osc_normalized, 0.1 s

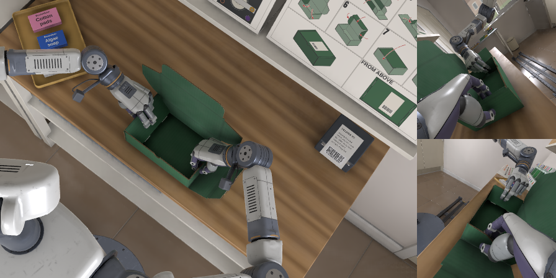R 473 -119 896, -23 6 -97, -3 100 7, 0, tips 15 38 124, 23 51 125, 4 50 124, -10 43 56, -22 42 50. L 481 95 918, 1 -32 -95, -3 95 -32, 27, tips 15 -26 124, 23 -69 125, 6 -69 125, -10 -40 63, -21 -39 58. Base. Camera 64 -320 2385, 31 15 -94, 60 -80 7

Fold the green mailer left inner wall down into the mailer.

[0.000, 0.006, 0.019, 0.002, -0.010, 0.004, 1.00, 0.000, 0.000, 0.000, 0.000, 0.000, 0.000, 0.000, 0.000, 0.000, 0.000, 0.000, 0.000, 0.000, 0.000, 0.000, -0.001, 0.004, -0.002, -0.045, -0.003, 0.001, 0.77, 0.000, 0.000, 0.000, 0.000, 0.000, 0.000, 0.000, 0.000, 0.000, 0.000, 0.000, 0.000, 0.000, 0.000, 0.000, 0.000, 0.000, 0.000]
